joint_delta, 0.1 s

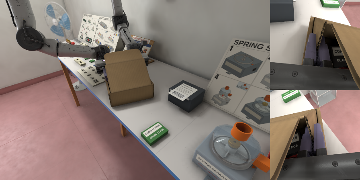R joints 14 13 -75 83 -53 -87 108, 399 -65 114, 87 -36 -33, -39 -92 -4, 2. L joints -7 7 -20 86 8 -6 -1, 467 112 112, 89 -33 -33, -33 -94 4, 2. Torso joints 588. Base. Camera 962 -313 446, -66 48 -58, 62 79 -5

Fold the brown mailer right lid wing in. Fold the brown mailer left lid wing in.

R498494492478476500522524 L502504494480505541503498 B500500500
